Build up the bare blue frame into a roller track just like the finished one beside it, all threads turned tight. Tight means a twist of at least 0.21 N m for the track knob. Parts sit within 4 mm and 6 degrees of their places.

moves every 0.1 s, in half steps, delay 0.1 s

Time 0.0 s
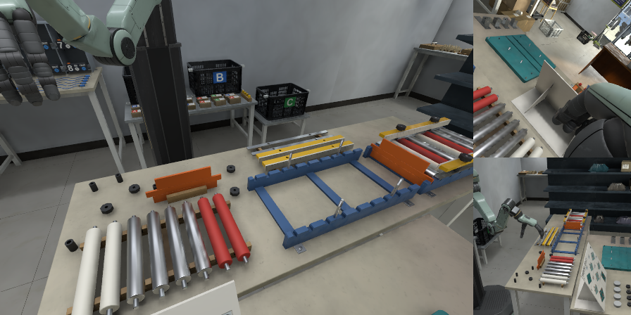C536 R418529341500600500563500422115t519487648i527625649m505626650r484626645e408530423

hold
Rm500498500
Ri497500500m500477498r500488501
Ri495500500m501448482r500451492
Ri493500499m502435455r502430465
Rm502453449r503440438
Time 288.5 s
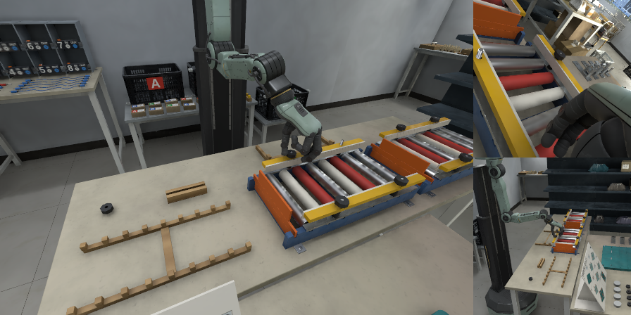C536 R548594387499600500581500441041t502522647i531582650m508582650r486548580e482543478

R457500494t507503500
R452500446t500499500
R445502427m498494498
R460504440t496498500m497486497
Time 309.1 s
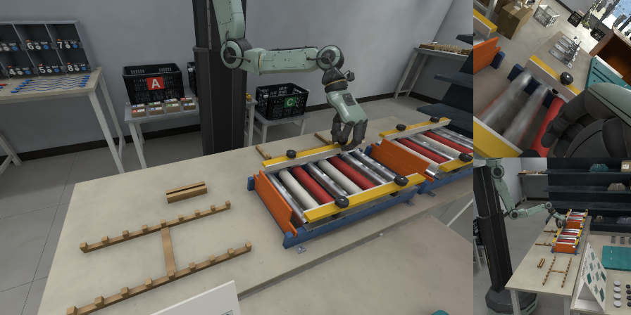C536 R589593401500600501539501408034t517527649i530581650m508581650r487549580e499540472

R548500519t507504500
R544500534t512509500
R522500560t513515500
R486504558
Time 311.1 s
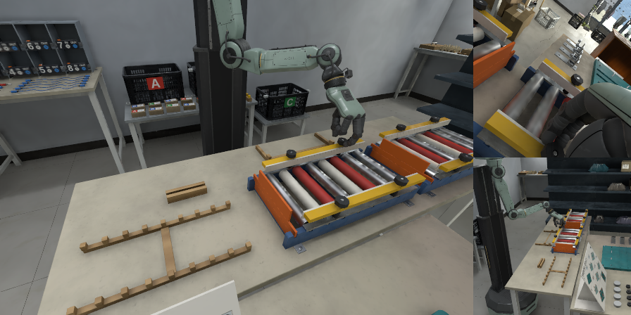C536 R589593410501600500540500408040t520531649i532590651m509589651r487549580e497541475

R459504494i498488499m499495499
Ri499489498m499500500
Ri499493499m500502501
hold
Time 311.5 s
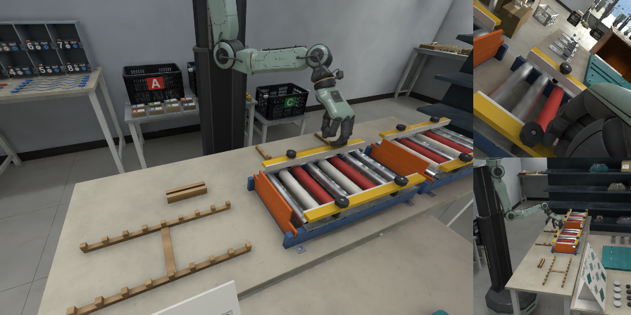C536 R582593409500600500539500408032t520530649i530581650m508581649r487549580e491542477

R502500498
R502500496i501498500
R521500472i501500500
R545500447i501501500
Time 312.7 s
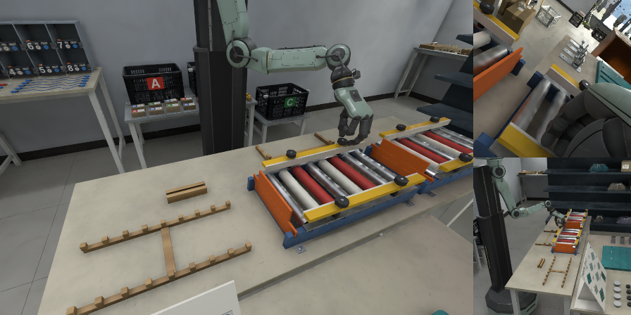C536 R597594413499600500540500408032t523532649i531582650m508584651r487549580e503540474

R423500473t496498500m499496498
R423504471m498488496
R466506459i498492498m499490496
R523504445t499499500i498489498m500498500
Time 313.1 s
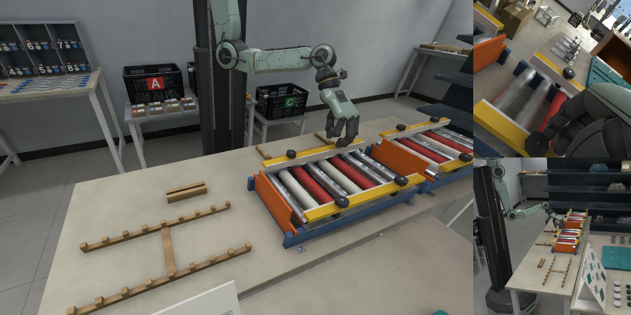C536 R584593407500600501540500408035t520531649i532588651m508582649r487549580e494542476

R551500465i499496499m500501501
R550500499i500499500
R548500517i500501500
R549500523t511506500m500501500
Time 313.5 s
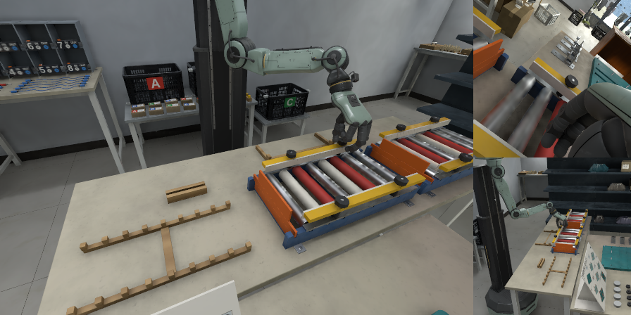C536 R592594402499600501540501408040t508523648i531581649m508582650r487549580e502540471

R535498547t515511500
R511500569t515515499
R470504543t504505499
R439500496t498500500
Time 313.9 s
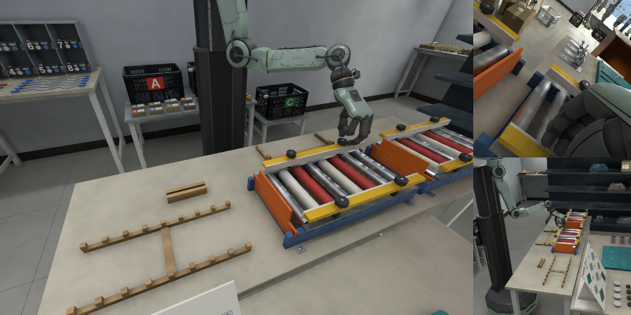C536 R597594413499600500540500408032t523532648i531582649m508583650r487549580e503540474

R423500471t496498501
R416504468t497498501m497490498
R455506468i498499500m498485497
R495508468i494490499m499489497
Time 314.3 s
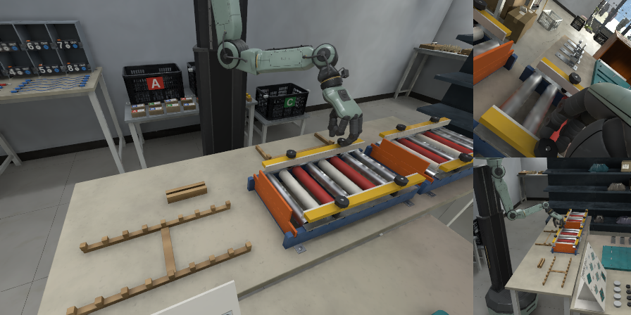C536 R586593409501600500541500409040t520530649i535593651m508585650r487549580e494542476

R527502487i496488499m500498500
R537500504m500502501
R525502508i499500500m501504501
R509500505i501502500
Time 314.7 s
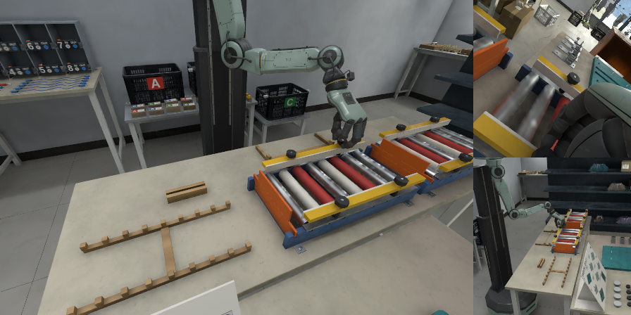C536 R591594407500600501539501408031t520530649i529580650m508581650r487549580e499541474

Rm500501500
hold
Ri500501500
hold
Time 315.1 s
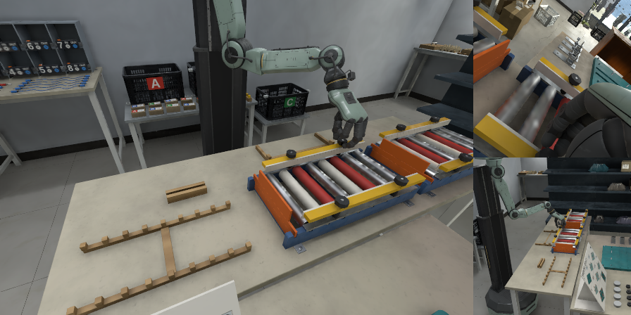C536 R591594407500600500539500408033t520530649i531582650m508582650r487549580e500541473

R502502500
hold
R500500498
hold
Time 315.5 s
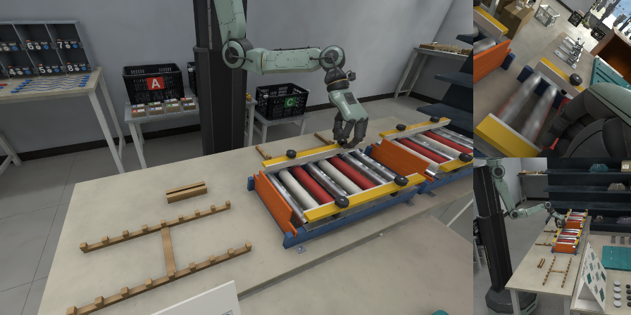C536 R592594407500600500539501408033t520530649i530582650m508582650r487549580e500541473

hold
hold
Rt500504500i500497500m500497500
Rt500506500i500496500m500495500
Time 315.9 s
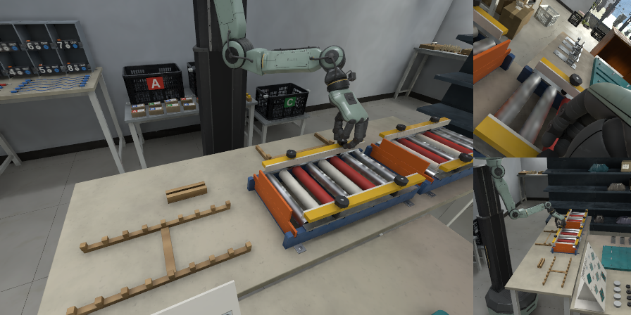C536 R592594407500600500539501408033t520530649i530582650m508582650r487549580e500540473

Ri500496500m500495500
Rt500500499i500495500m500495500
Rt500499499i500496500m500495500
Ri500498500m500499500
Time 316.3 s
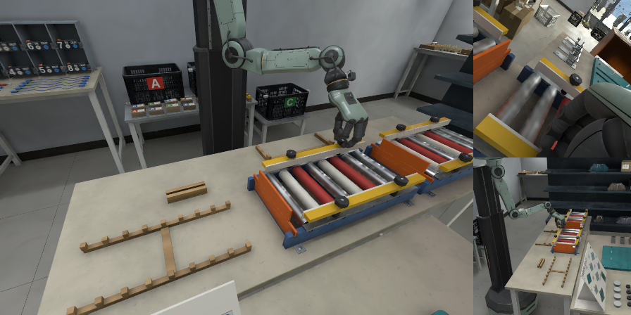C536 R592594407500600500539500408026t520532649i530577650m508577650r487549580e500540473

Rt501515497i500496499m500496498r500500498
Rt502529492i499490497m500490495r500500496
Rt504539485i498485494m499485492
Rt504536486i497484494m499484493r500500496
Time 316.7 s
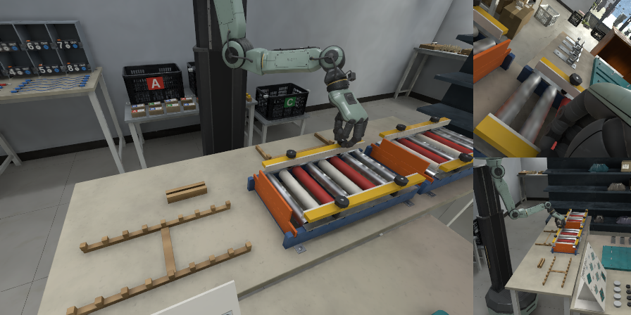C536 R591594407500600500539501408022t520535648i531576650m508575650r487549577e500540473

R502498498500508500500t504536486i497483494m499483493r500500497
R502498498500526500500r500500497
R500498498500538500500r500501497
R500498498498542500500
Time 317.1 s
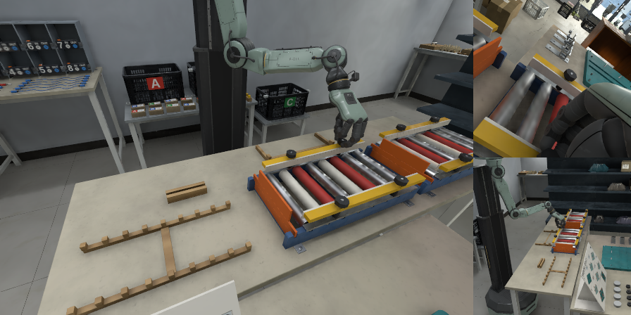C536 R592594407500600501528501404021t517535648i531575649m508575650r487549573e501540473

R500500498498544500500t509536486m499482492r500501497
R498498498500546500500
R496498498500540500500t515536486i498486495r500501497
R498500500500498500500
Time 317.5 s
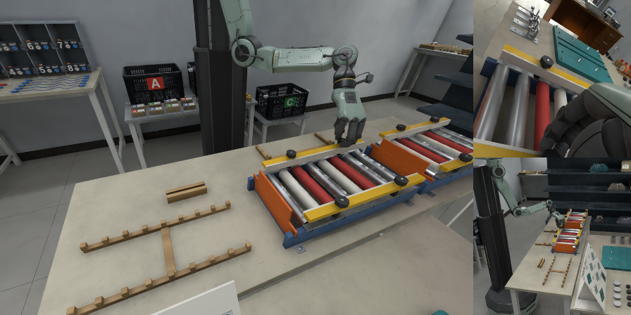C536 R592594407501600500497500400020t510536647i531573649m509577650r486550570e508538472

Rt519536486m498480490r500501498
hold
R500500498
Rt518537486m499480491
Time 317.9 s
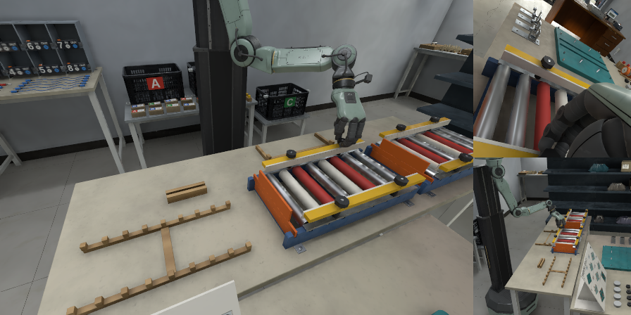C536 R592594407501600500502500400020t512536648i532573649m508577650r486551568e508538472

Rt517533488i497487495m499482492
Rt508516496i498494498m499492497
Rt499500500i500501500m499500500
hold
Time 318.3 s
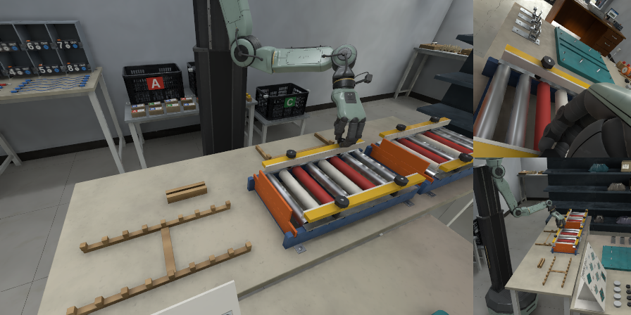C536 R592594407501600500502500400021t512535648i531574649m508577650r486551568e508538472

Rt501500500i500501500m500501500
Rt502500500i500501500
Rt502499500i500502500m500502500
Rt503495500i500506500m500506500r500499502
Rt506491500i500510500m500508500r500498506
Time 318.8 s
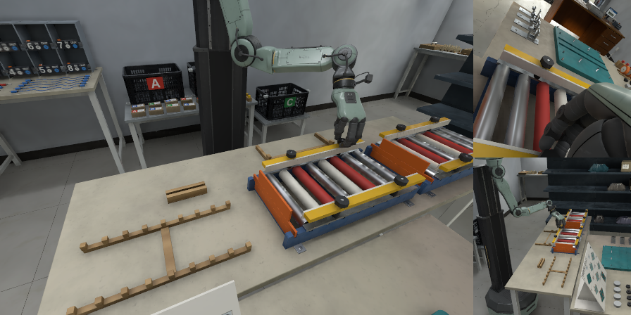C536 R592594407501600500501500400026t512532648i532576649m508579650r486551568e508538472

Rt507489500i499512501m500510500r500499506
Rt505490501i499512501m500511500r500499507
Rt502492500i499511500m500510499r500499506
Rm500506500r500499505
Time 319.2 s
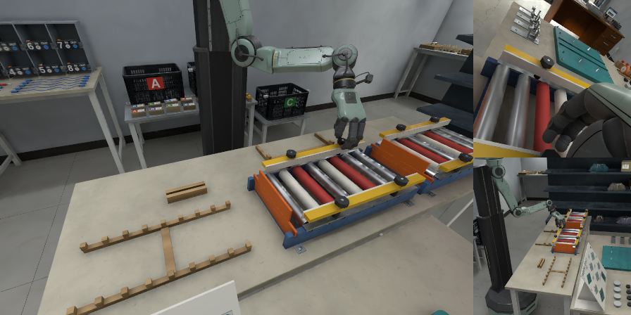C536 R592594407501600500501500400052t519520649i531590650m508592650r487549575e508538472

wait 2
Rr500500501
hold
R500488500
R498472502
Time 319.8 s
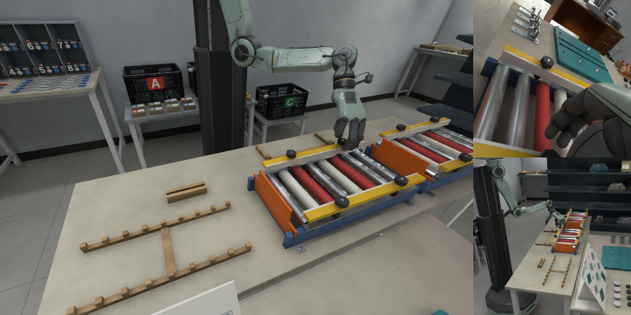C536 R592594407501600500501500400060t519517648i530596650m508596650r487549580e508538472

R492454519
R480442544
R467438574
R458442601
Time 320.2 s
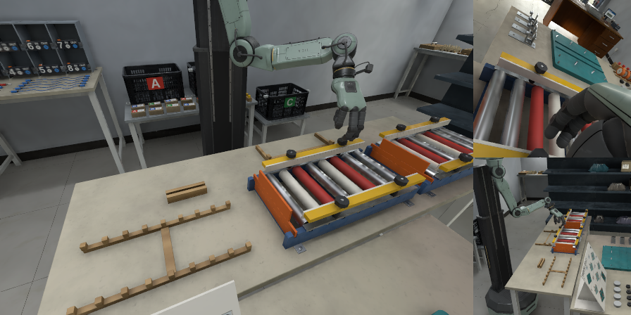C536 R590585412501600500501500400060t519517648i530596650m508596650r487549580e505539474

R455450609t501500500
R454456603
R464472582502500504500
R475490557
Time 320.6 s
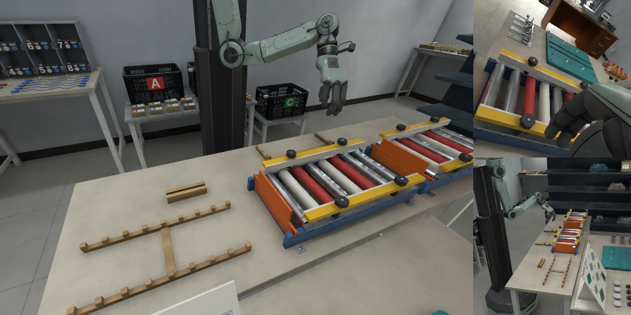C536 R580573434502600499501499400060t519517648i530596650m508596650r487549580e494542481

R489500529
R497502510
hold
R500500500
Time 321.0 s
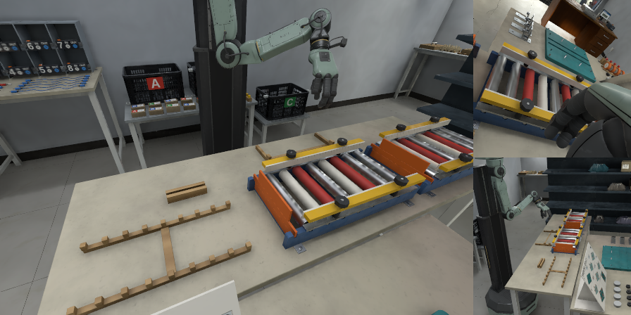C536 R577572441500600500501500400060t520517648i530596650m508596650r487549580e491542483

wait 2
R498500500
hold
R498498500
hold
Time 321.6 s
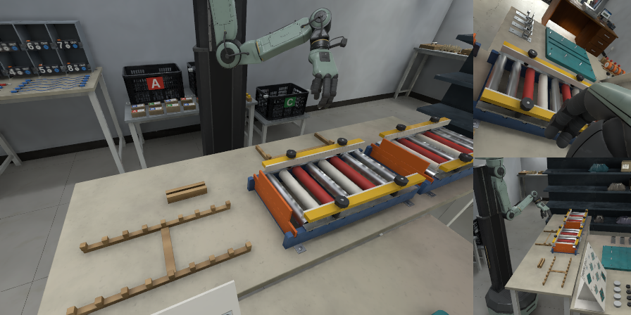C536 R577572441500600500501500400060t520517648i530596650m508596650r487549580e492542483

hold
hold
hold
hold
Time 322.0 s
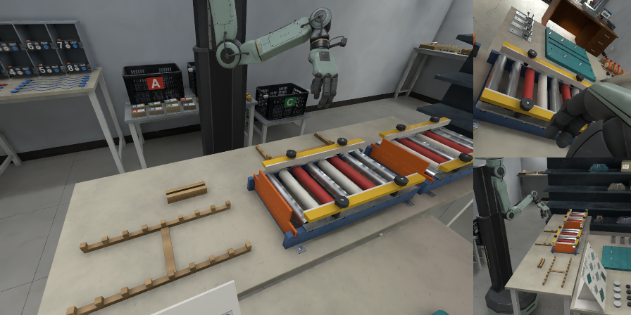C536 R577572441500600500501500400060t520517648i530596650m508596650r487549580e491542483

hold
hold
hold
hold
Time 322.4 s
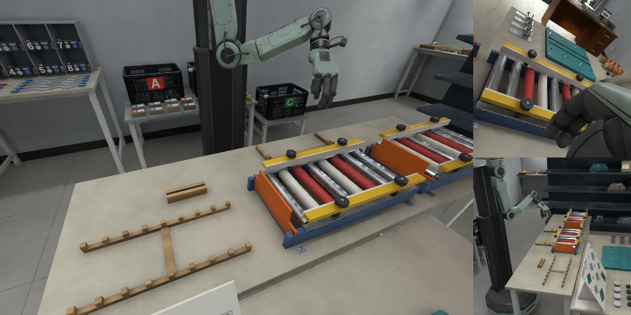C536 R577572441500600500501500400060t520517648i530596650m508596650r487549580e491542483

done
